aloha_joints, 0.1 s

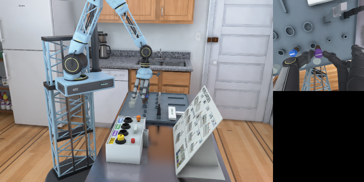R joints -48 18 1 131 -6 31 112, 377 339 1030, 4 -4 -100, 54 -84 6, 23, tips 0 -24 176, 30 110 169, 0 22 177, -30 108 169. Torso joints 579. Camera 1557 -573 1538, -77 55 -31, 58 81 1
[-0.841, 0.313, 0.011, 2.295, -0.113, 0.546, 1.948, 0.15, 0.000, -0.024, 0.176, 0.030, 0.110, 0.169, 0.000, 0.022, 0.177, -0.030, 0.108, 0.169, 0.579]

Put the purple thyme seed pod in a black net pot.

[-0.743, 0.272, -0.003, 2.292, -0.100, 0.586, 1.823, 0.05, 0.000, -0.012, 0.172, 0.030, 0.103, 0.173, 0.000, 0.006, 0.172, -0.030, 0.100, 0.174, 0.579]
